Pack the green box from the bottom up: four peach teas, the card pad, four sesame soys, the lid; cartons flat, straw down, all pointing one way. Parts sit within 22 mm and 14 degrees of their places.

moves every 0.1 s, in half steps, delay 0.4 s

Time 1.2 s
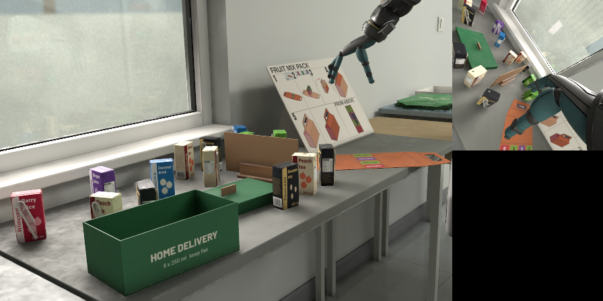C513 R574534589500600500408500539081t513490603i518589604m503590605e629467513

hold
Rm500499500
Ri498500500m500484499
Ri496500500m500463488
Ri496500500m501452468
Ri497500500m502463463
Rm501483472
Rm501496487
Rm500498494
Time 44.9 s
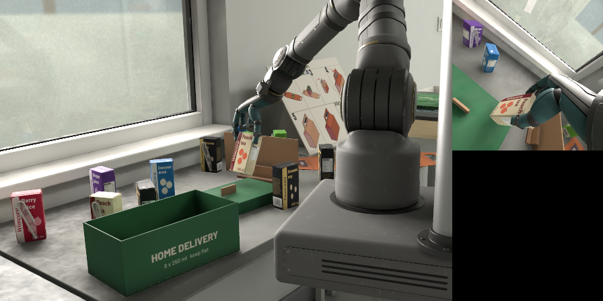C513 R502565571485598486431500573033t513507605i513569605m505537554e566483502

R492564512499514504500
R512550510506506492500
R524534512511502481500
R528526513515500473500
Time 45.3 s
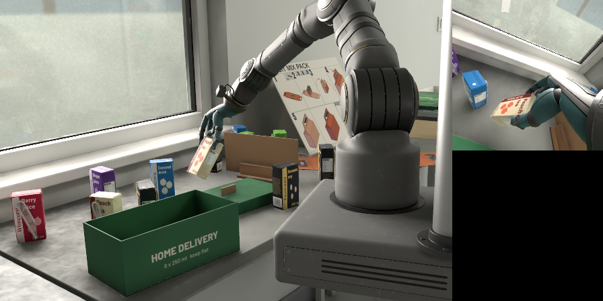C513 R480570577466591479448500585034t512507605i513569605m505537553e553492511

R531524516516500469500
R531526516517500467500
R527528515519500466500
R522528511520500464500
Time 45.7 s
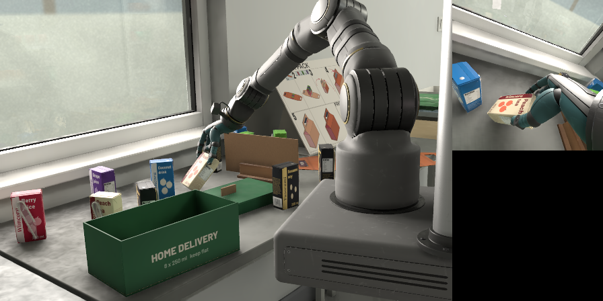C513 R480579580466592482453500588034t512507605i513569605m505537553e550496513

R513520506515500470500
hold
hold
hold
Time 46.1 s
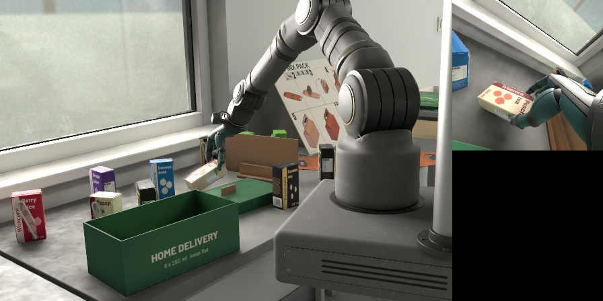C513 R486584583484598491453500588034t513507605i514569605m505537553e542494510

R504514501511500478500
R506526502521500457500
R503526503526500451500
R500514503522500459500
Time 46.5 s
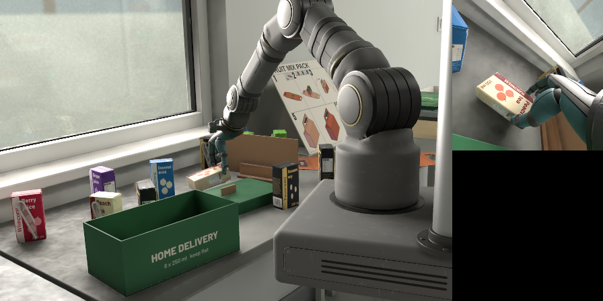C513 R488587584496600498453500588034t514507605i514569605m505537553e535494508

R500498503515500476500
R502484501
R502454501503496497500
R501424498498488499500
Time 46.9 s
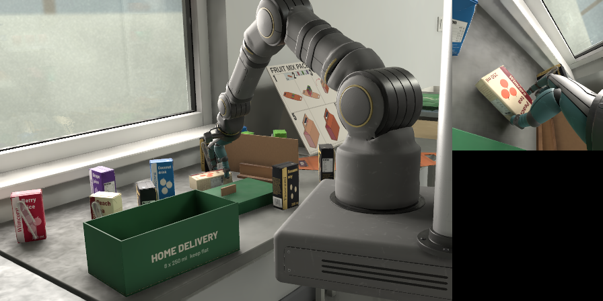C513 R489590584514599506453501588034t514507605i513569605m505537553e522496502

R501392496497472500500
R501374490495456503500
R496374471495446506500
R487388444495442506500
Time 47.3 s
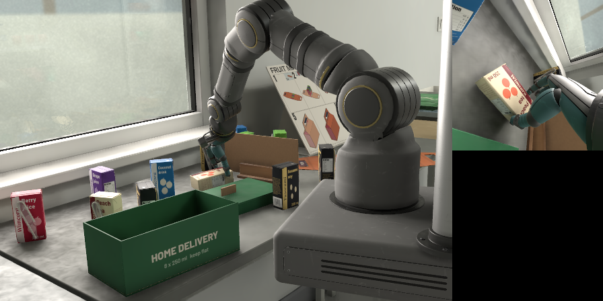C513 R490587585523596513453500588034t514507605i514569605m505537553e516497497

R477418410495442506500
R468446381493442505500
R465468359490442505500
R463478350489440504500
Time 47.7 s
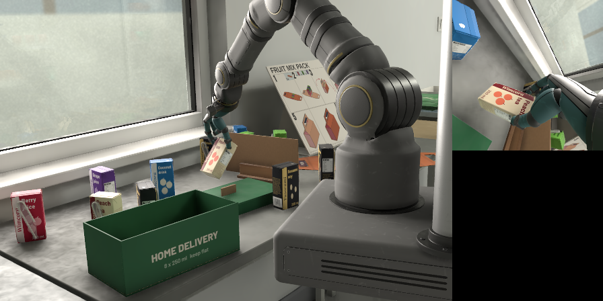C513 R490568583519597515435501576034t513507605i513569605m505537553e531484497

R460482347489440504500
R460482347489440504500
R459484344490442502500
R461484346490442502500
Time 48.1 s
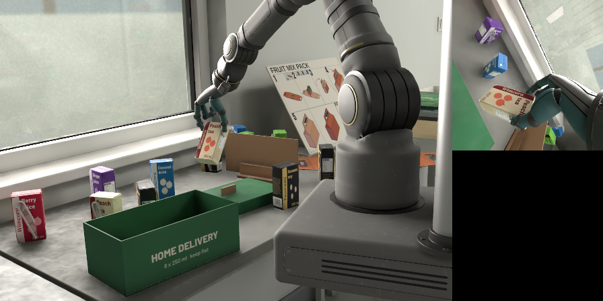C513 R485557565510598517413501549034t512507605i513569605m505537553e546474491

R461484346489442501500
R460482347489442501500
R460482347488442498500
R458484346488442498500t503522497
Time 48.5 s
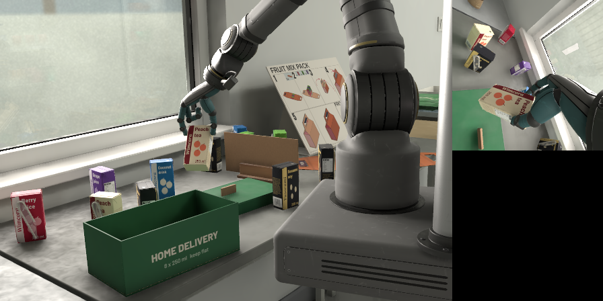C513 R478553538503599514401501515034t512507605i513569605m505537553e552469483

R458484346490440497500
R460484350488442498500
R464494364490444497500
R470506387490450497500
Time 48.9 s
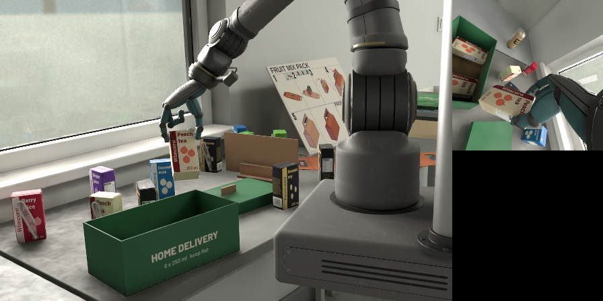C513 R472551511499600509402501480034t512507605i513569605m505537553e552466474

R480522428491462498500
R490530465496474499500
R497526492497486500500
hold
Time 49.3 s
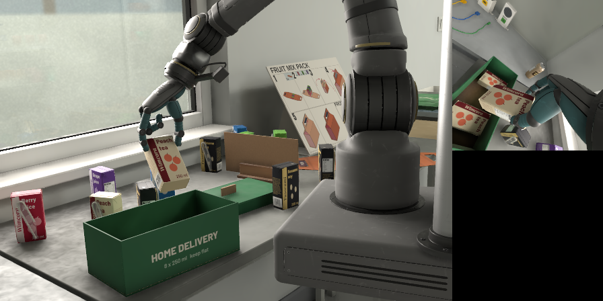C513 R465548484499600504415501448034t514507605i513569605m505537553e550465472

hold
hold
hold
hold
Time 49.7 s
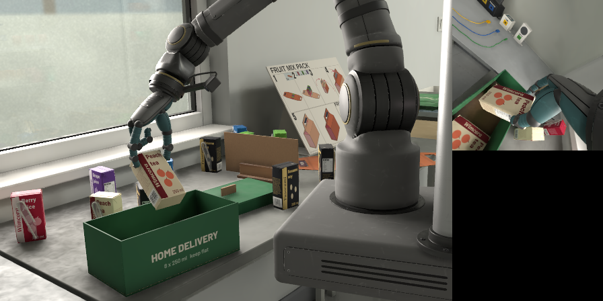C513 R463553475500600501427501432034t514507605i513569605m505537553e547469481

R500498503
hold
hold
R500498503
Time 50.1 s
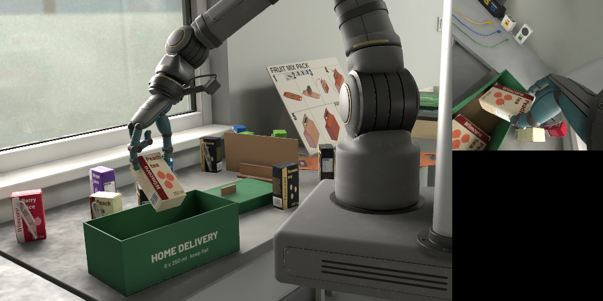C513 R462554475500600500427500432034t514507605i513569605m505537553e547469481

hold
Rt500522497
R500498500
R503502497
R508510494
R509528492
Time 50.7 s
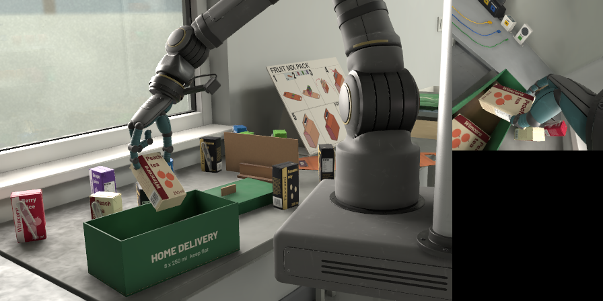C513 R462553475500600500427500432034t514507605i513569605m505537553e547469482

R507550495
R503572500
R500582503
R499588502
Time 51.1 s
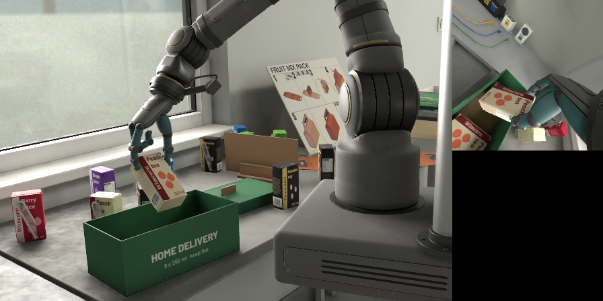C513 R463554475500600500427500432034t512507605i513569605m505537553e547469481

R499588502
R496580502
R492562506t503521497
R483540499
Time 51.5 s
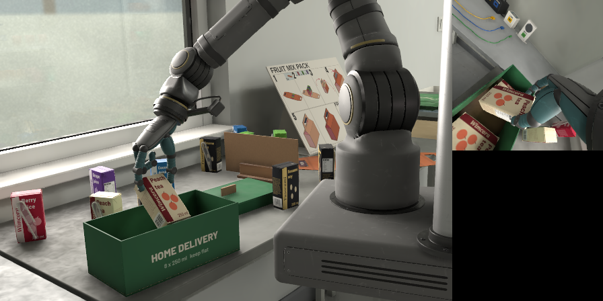C513 R464563474500600500427500432034t512507605i513569605m505537553e544473488

R472518484
R465504470
R465496467
R474496475
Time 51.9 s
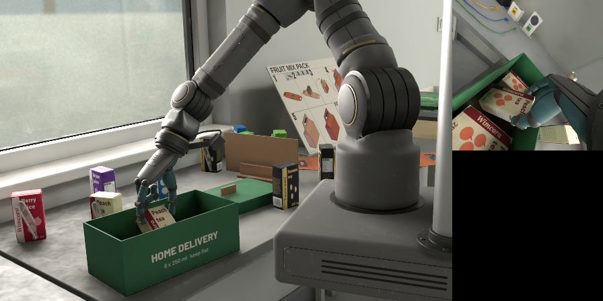C513 R463579475500600500427500432034t512507605i513569605m505537553e538480497

hold
R500498500
R512500513
R528502526
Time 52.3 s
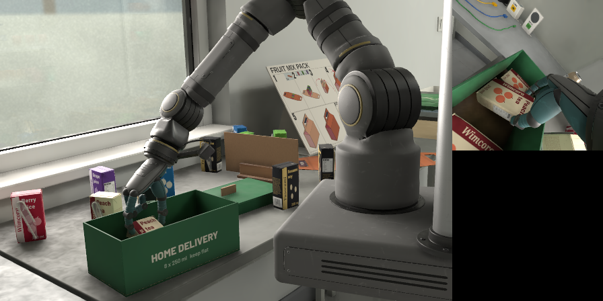C513 R458582471500600500427500432034t513507604i513569605m505537553e533482496

R540504539
R549502547
R549500547t499522498
R544498541
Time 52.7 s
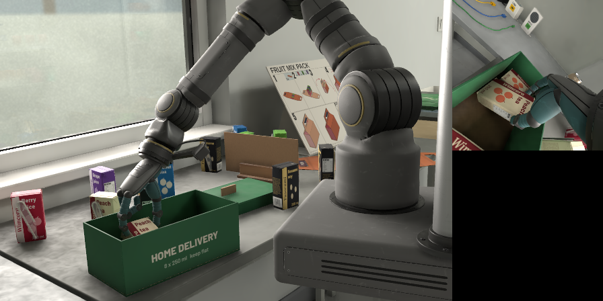C513 R457582470500600500427500432034t514507604i513569605m505537553e532482496

R535504533
R522510524
R510516513
R500514506
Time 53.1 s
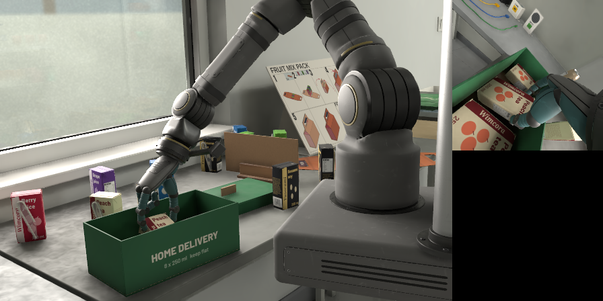C513 R464582477500600500427500432034t515507604i513569605m505537553e539482499

R499508502
hold
hold
R500504500t500516498i501484498
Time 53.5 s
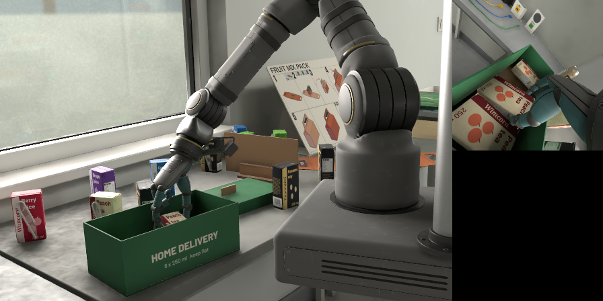C513 R469583482500600500427500432034t514507605i513569605m505537553e543482501

R500508500t500506500i500495500
R500508500t500499500i500501500
Rt500499500i500501500
Rt500498500i500501500
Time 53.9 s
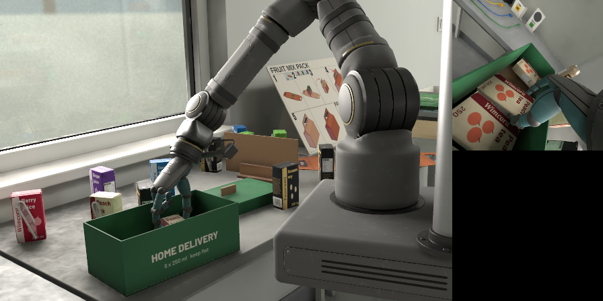C513 R469584482500600500427500432034t513507605i513569605m505537553e542483501

R500496500t500498500i500502500
R500482500t500495500i500506500m500500502
R499464502m500499505
R497440503500502500500t500498500m500500505
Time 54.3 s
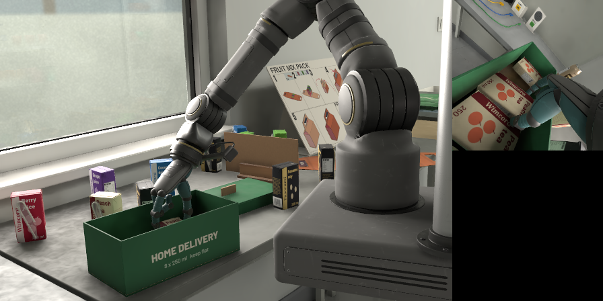C513 R469586482500600500427500432037t513505605i513571605m505537553e542484502

R493426505498506499500t500501500i500501500m500500505
R476432513497524497500m500500505
R455450525493542496500
R437470533490560494500m500500503
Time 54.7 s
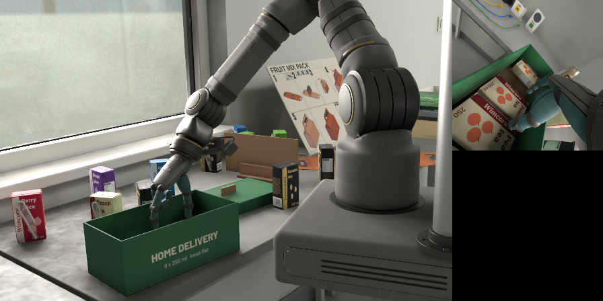C513 R469582482500600500427500432044t513500605i513577605m505537556e543482501

R429480540487568494500
R427484540487572497500m500500501
R425486541488572498500
R425486541487572500500
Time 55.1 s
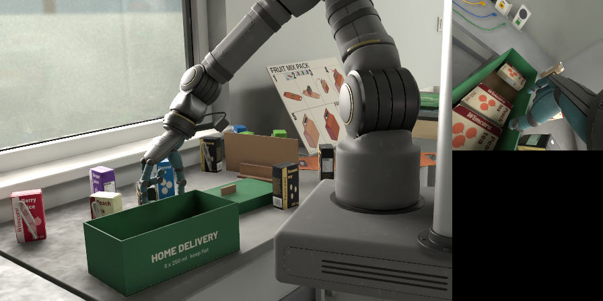C513 R464571484501600498417500444043t513502605i513577605m505537561e545476494

R428486541487572500500
R432486539489570501500
R439488535490562502500
R451490527493548502500
